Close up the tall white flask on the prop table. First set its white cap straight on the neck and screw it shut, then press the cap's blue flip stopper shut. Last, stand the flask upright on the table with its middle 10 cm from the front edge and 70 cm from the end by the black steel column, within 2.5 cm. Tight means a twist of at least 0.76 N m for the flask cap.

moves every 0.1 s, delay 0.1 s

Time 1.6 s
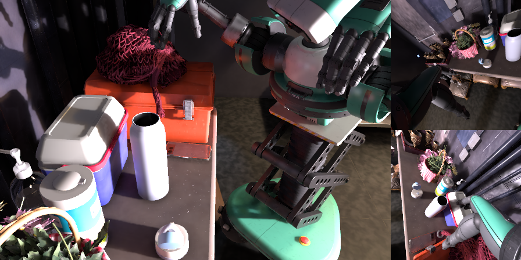C535 R492559435500600500424500435096t515488623i521606624m504606625r487607622l472604602e494551525 L566552371500600500575499566096t515512623i521394624m504394625r487393622l472396602e648557368

hold
R500501497500501500500t500502500i500499500r500497500l500498501 L498503501501500502500
R500504492499502500500t500510503i500495502m500497501 L495507502503499504500
R500509482499505499500t500502501i500498501m500497500 L489516504506497508500e502515493
R499515473498508499500 L481525507509496513500
R498519464497511499500 L475534509512495518500
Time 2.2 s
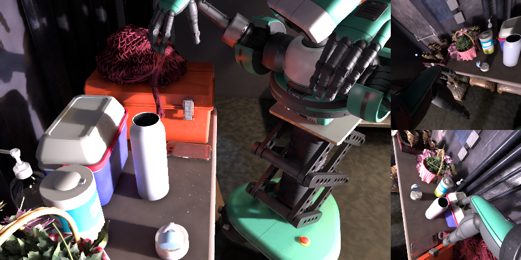C535 R492562429501600498420500440096t515492624i521603625m504603626r488604622l472602603e494550520 L561558373489599508572503569096t515512623i521394624m504394625r487393622l472396602e649562366

R498522458497513499500 L471540511515494522500
R499524454497514499500 L469544512516493524500
R499525453496514499500 L468545512516492524500
R499526453496514499500 L467545513516493524500
R498526453496514499500 L467546514517493524500
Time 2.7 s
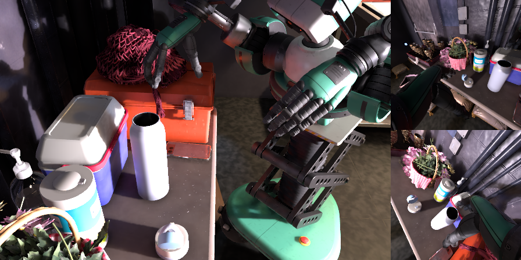C535 R491575405502600493408499461096t515491624i521602625m504603625r488604622l472602603e496550499 L542580380449581528560511579096t515512623i521394624m504394625r487393622l472396602e658577365

R498526455496513499500 L468546514517493523500
R499526459496512499500 L470544514516493522500
R499527465497510500500 L471542514514494521500
R499528471497509500500 L471541514514494521500
R499528476498507500500 L472539513513494519500
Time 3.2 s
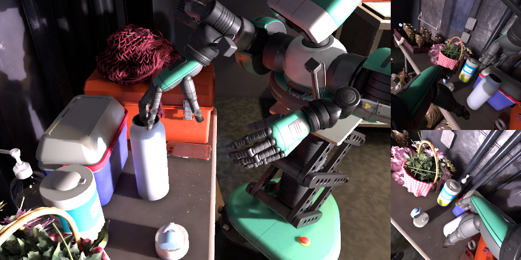C535 R490589384501599487402499481096t515491624i521602625m504603625r488604622l472602603e502554479 L525602386419546537545509589096t515512623i521394624m504394625r487393622l472396602e655587362

R499523483498504500500 L478531512511496515500
R499518490499503500500 L483522508508497512500
R500514494499502500500 L487517506506497510500
R501514493499502500500 L487516507506497509500
R500515492 L486517507506497508500e482533501
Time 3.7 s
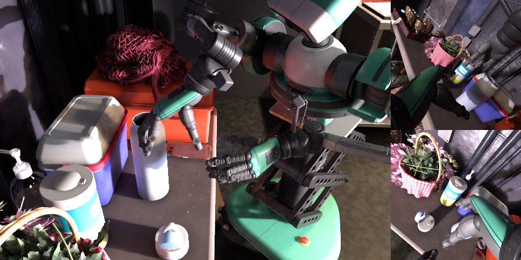C535 R489599378501599485401499487096t515491624i521602625m504603625r488604622l472602603e503559473 L515613391409521537539505592096t515512623i521394624m504394625r487393622l472396602e643599359

R499520491499502500500 L482519508506497509500e481553508
R499527489499503499500 L477523509507497511500e480568517
R500532487499503499500e505512486 L473525510507496511500e478572527
R500535485499503500500 L470523511505497508500e476562531
R500536485499503500500 L469519512503498504500e474548530
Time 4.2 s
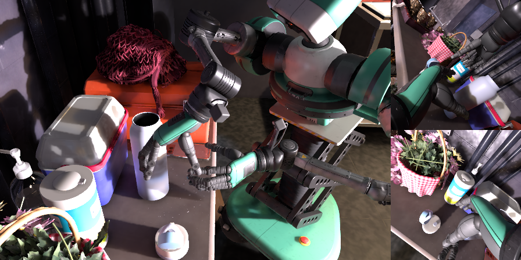C535 R489614371501599484400500492096t515491624i521602625m504603625r488604622l472602603e505565467 L503624395406502533533501594096t515512623i521394624m504394625r487393622l472396602e631630369

R500535486499503500500 L471515511501499502500e475535526
R499530488499503500500 L474512509e478526522
R500521491 L482507507e484517516
R500513494499502500500 L489504505e491510511
R500505498e500508497 L495501502
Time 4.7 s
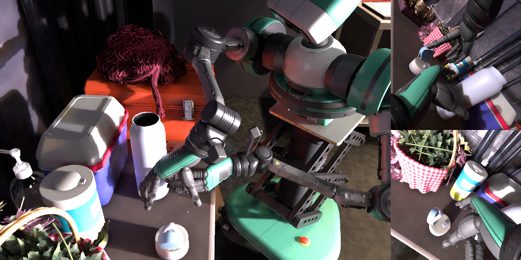C535 R488628365501598483400500496096t515491624i521602625m504603625r488604622l472602603e509573460 L491630399405500533533500595096t515512623i521394624m504394625r487393622l472396602e622642379

R501501500500500500500
hold
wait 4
R500499500
hold
hold
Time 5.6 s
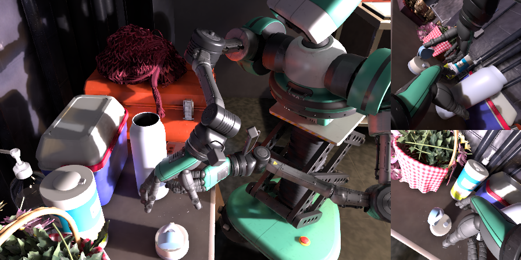C535 R489628365501598483400500496096t515491624i521602625m504603625r488604622l472602603e508574460 L491630400405500532532500595096t515512623i521394624m504394625r487393622l472396602e621643380

hold
Re503493500
Re508484498
R501499500e512479498
Re514478498
Re516479497 Le500500499
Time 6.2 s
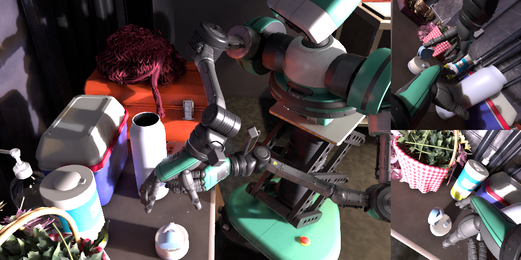C535 R489628365501598482400500496096t515491624i521602625m504603625r488604622l472602603e513567459 L491630400405500532532500595096t515512623i521394624m504394625r487393622l472396602e621642380

Re518481496
Re520481497
Re521484495
Re517489496
hold
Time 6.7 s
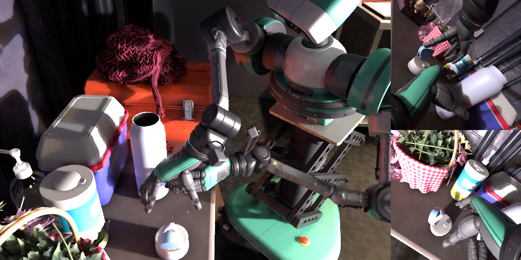C535 R489628365501598482400500497096t515491624i521602625m504603625r488604622l472602603e522558457 L491630400405500532532500595096t515512623i521394624m504394625r487393622l472396602e621643379

hold
hold
hold
R500505501 L497500500
R499513501 L491501500e494506509
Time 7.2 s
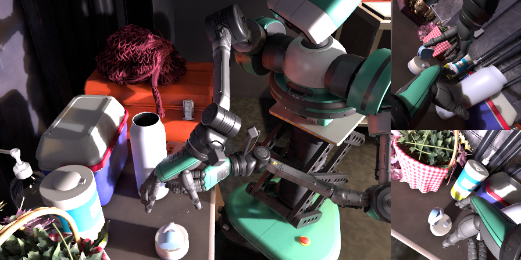C535 R489628365501598482400500497096t515491624i521602625m504603625r488604622l472602603e523558457 L491630400405500532532500595096t515512623i521394624m504394625r487393622l472396602e621643379

R499524499e491516497 L482502502e486511516
R499531496e487526495 L476502505e480513520
R499536495e487532494 L473500508e476512521
R500535494e491532494 L474499509e476510523
R501530495e494529495 L478499508e480509522
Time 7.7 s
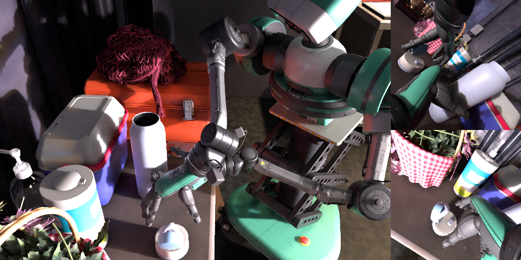C535 R488643364501599483400500496096t515491624i521602625m504603625r488604622l472602603e518571454 L480631402406500533533500594096t515512623i521394624m504394625r487393622l472396602e611648390

R501524496e496524496 L483499506500500501500e484508521
R500517497e498518497 L488498504e488507517
R500511498e499512498 L492499503e492504512
R500505499e499506499 L496500501e496502506
L499499501
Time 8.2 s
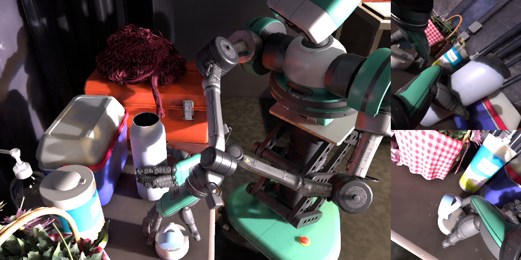C535 R488653362501599483400500496096t515491624i521602625m504603625r488604622l472602603e517579453 L472631404406500533533500594096t515512623i521394624m504394625r487393622l472396602e605651397

R500500500
hold
Rt500503501i500499500m500497500r500497500 Lt500498501i500502501m500503500r500503500l500502501
Rt500505501i500497500m500495500r500495500l500499501 Lt500496501i500505501m500505500r500505500l500503502
Ri500501500m500495500 Lt500496501m500505500r500505500
Rt500503500i500505499m500495500r500495500 Lt500494501i500506501m500505500r500505500
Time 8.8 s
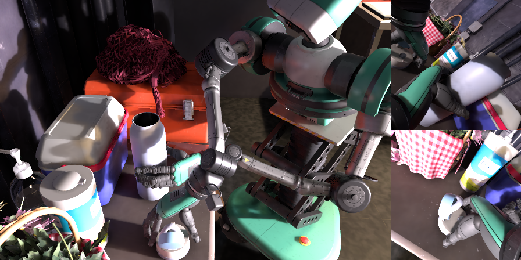C535 R488654362501598483400500496089t515495625i521597627m504600625r488600622l472602603e517580453 L472631404406500533533500594096t515509624i521398625m504397625r488397622l472398603e605651397

Rt500502499m500495500r500495500l500497501 Lt500494500i500505500m500505500r500505500l500503502
Rt500502499m500495500r500495500l500497502 Lt500495500i500505500m500505500r500505500l500503502
Rt500503500m500495500r500495500 Lt500501500i500504500m500505500r500505500l500503502
Rt500505500m500495500r500495500l500501500 Li500499500m500505500r500505500l501503502
Rt500506500m500495500r500495500l500499500 Li500498500m500505500r500501500l501504502
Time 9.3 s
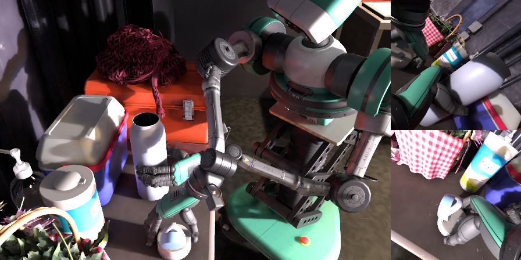C535 R488654362501598483400500496084t515499624i521603625m504592625r488593622l472599605e517580453 L472631404406500533533500594087t515506624i521404625m504404625r488404621l472402606e605651397

Rm500495500r500495500l500498501 Lt500491501i500504500m500501500r500501500l500505502
Rt500501500i500498501m500499500r500501500l501495502 Lt500471502i500515501m500505500r500503500l500504502
Rt500517501i500489503m500495500r500502500l500496502 Lt502454498i499524501m500510500r500506501
Rt501535497i499479504m500491499 Lt502450495i499525500m500513499r500508501
Rt503547491i499474503m500486498 Lt502450495i499525500m500514499l500503501
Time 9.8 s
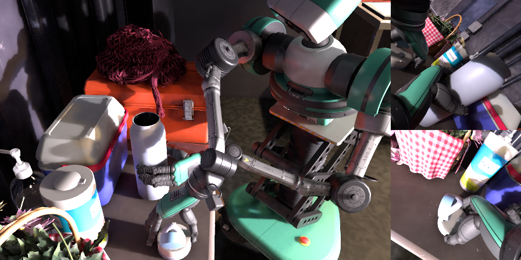C535 R488654362501598483400500496075t515505625i521598627m504591626r488590622l473592608e517580453 L472631404406500533533500594082t516503625i521406626m504406625r487405622l472406607e605651397

R500499500m501483498 Lr500507500l500504501
R500495500i499479500m501481497r500499500l500499500 L500497500t501451494
R500488501m501480497e495496505 L501493500l501504501
R501476502t502542490e491493508 L504489502501502500500
R503466505500498500500i499482501e486490511 L509484504500504501500
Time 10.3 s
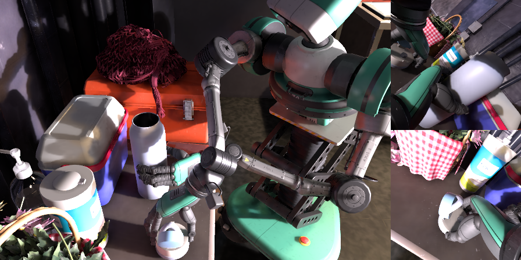C535 R488650362501598483400500496069t516508625i521593627m503592625r488590622l472591608e515578454 L472631404406501533533500594081t517503625i520406626m503407625r487406622l471408608e605651396

R507457509500494500500e480486518 L518484507500508501500t498450494
R512452512500490500500e477483524 L526486509500511500500
R517448516500486500500e477478529 L532491510500515500500
R521448519500483500500 L536495512500517500500
R524447521500480500500 L539498513500518500500
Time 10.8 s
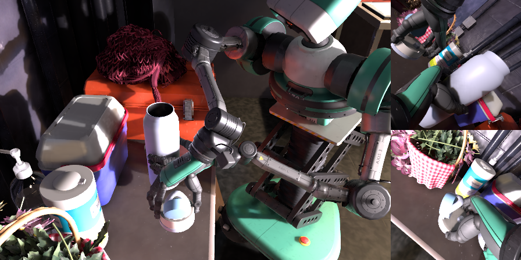C535 R494627368503598483402500480070t516509625i521594627m503593625r488590622l472591608e504567467 L484625409413500550550500587081t516503625i520406626m503407625r487406622l472408608e618645383

R525448522500479500500 L539498514500519500500t498450494r502507500l502502501
R525448523500479500500t501541490i500480501m502479497 L539498513500519500500
R525449522501479499500 L538497513500519500500
R523453520501481499500 L538497513500519501500
R520459517501483499500 L537498513500518501500
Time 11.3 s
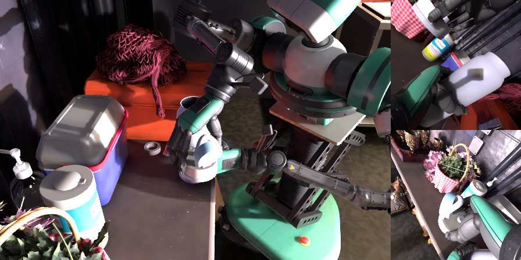C535 R507600379509598485416499446070t515509625i522594627m504593625r488590622l472591608e498556483 L504625417434500575575500566081t514503624i520406626m503407625r487406622l472407608e635632371

R515471513501487500500 L534498511500516500500
R510481508500492500500 L528498509500514500500
R505491504 L520498507500511500500
R502497501500499499500 L512498505500507500500
L506498502
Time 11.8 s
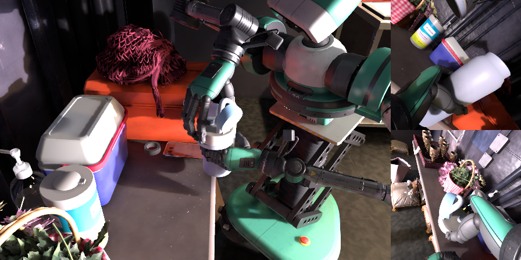C535 R512589384511598487426499433070t515509625i522594627m504593625r488590622l472591608e498554487 L519624422454500589589500546081t514503624i520406626m503407625r487406622l472407608e642620365

hold
hold
hold
hold
hold
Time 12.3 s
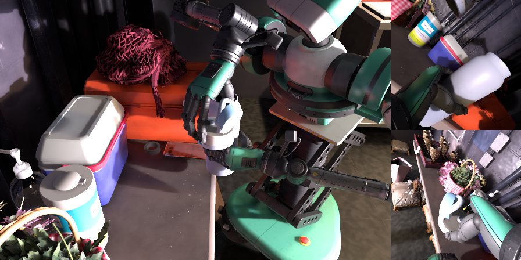C535 R512589383512598487426500433070t515509625i522594627m504593625r488590622l472591608e498554487 L520624423456500590590500544081t514503624i520406626m503407625r487405622l472407608e643620365

L501497501
hold
hold
hold
R501497501 L500500501
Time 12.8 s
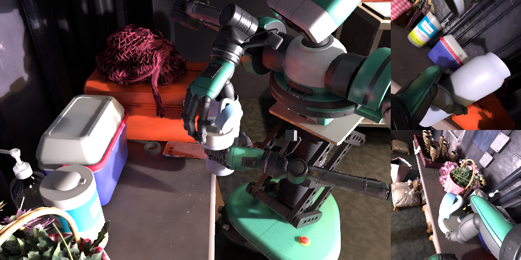C535 R512589383512598487426500433070t515509625i522594627m504593625r488590622l472591608e498554487 L520624423456500590590500544081t514503624i520406626m503407625r487405622l472407608e643620365

R501492501e500499500 Lt501451495i501525500r500507501l500502501e500500502
R501487502e500498499 Le501496505
R502484502500500501500e500494499 Le502492508
R502482502e502491499 Le502491510
R501482501e503489500 Le501490511
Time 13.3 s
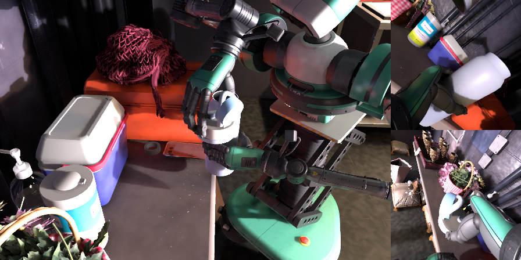C535 R513583384511599487426499433070t515509625i522594627m504593625r488590622l472591608e498552487 L520624423456500590590500544081t513503624i520406626m503406625r487405622l472406608e643618368

R500482500e503488500 L500500500e501489511
R500483500e504487501 Lt503451495r501507500l501502501e501488510
R500486500e503489501 L500499500e500489509
R499490500e502493500 L501498501e500491507
R499493500e501498499 L501497501e500494505
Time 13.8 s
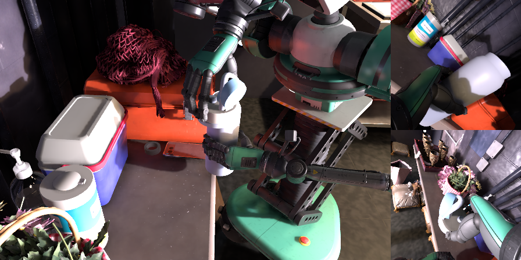C535 R513574384511599487426499433070t515509625i522594627m504593625r488590622l472591608e500546487 L520624423456500590590500544081t513503624i520406626m503406625r487405622l472406607e644612373

R500498499e500502498
Lt504451495
L500498500
hold
hold
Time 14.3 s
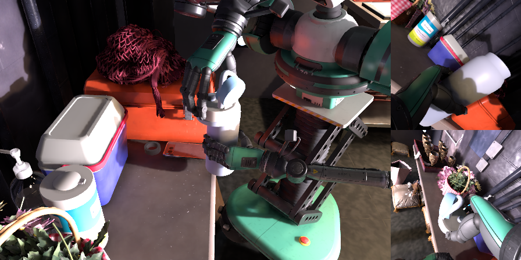C535 R512574383511599487426500433070t515509625i522594627m504593625r488590622l472591608e500546486 L520624423456500590590500544081t514503624i520406626m503406625r487405622l472406607e644612374

R502499507500497500500i498480500
R503500515500492499500
R504501528500485499500
R506502539500479500500
R508502550500473500500
